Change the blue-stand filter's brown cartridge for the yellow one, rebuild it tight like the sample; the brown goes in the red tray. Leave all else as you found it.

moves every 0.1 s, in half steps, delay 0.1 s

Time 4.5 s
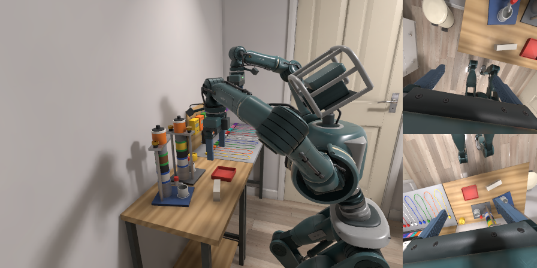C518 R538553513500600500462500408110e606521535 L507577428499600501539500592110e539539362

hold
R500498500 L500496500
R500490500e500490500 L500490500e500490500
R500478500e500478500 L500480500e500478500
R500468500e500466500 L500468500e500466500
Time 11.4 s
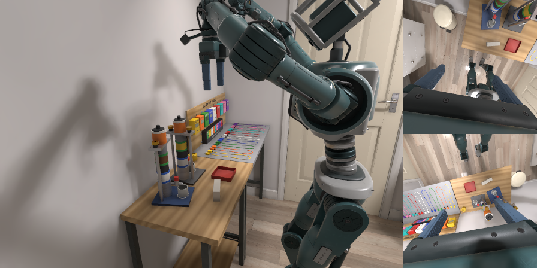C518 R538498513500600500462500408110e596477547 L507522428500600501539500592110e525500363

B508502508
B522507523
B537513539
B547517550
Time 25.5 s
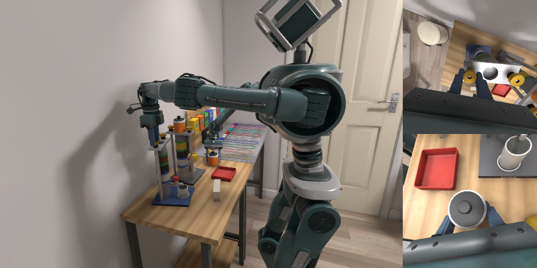C518 R509648558492582443401500513059e564548578 L446581468499600500517500598027e490523406

L506500497500386498500
L506500499500386498500
L506500499500384498500e502490500
L504500499500386498500
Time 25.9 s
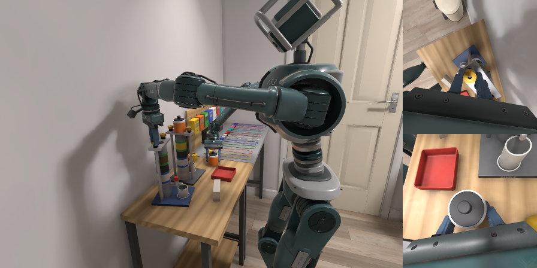C518 R509648558492582443401500513059e564548578 L446581468499600500439499579027e490522406

L504500499500386498500
L504500501500386498500e503490504
L504500501500386498500
L502500502500394498500
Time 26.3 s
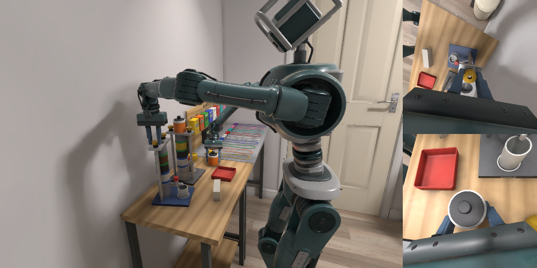C518 R509648558492582443401500513059e563548578 L446581467499600500400499507027e490520407

L502500502500432498500
L502500502500474498500
hold
hold
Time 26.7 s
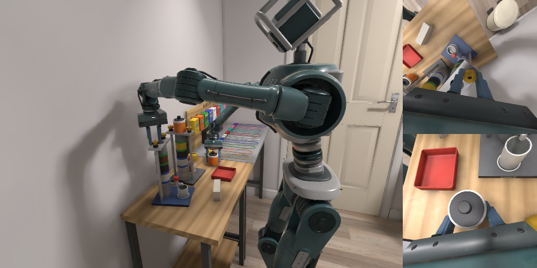C518 R508648558492582443401500513059e563548578 L446581467499600500406499467027e490519407

L500500502500546498512
R500502500500500500526 L500500502500594498500e500504502
L500502500500614498500
L500500498502614500500
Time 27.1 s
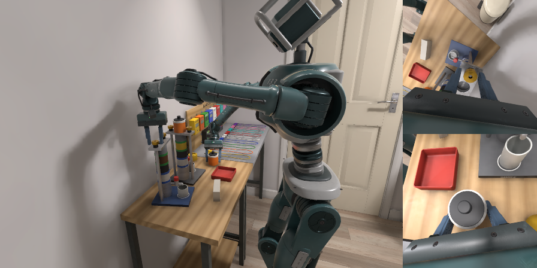C518 R508648558492582443401500513069e563548578 L446581468500600500400500509039e490520407

L500500498502614500500
L500500498500616500500e500502500
L500502500500614500500
R502498502 L500500502502614500500
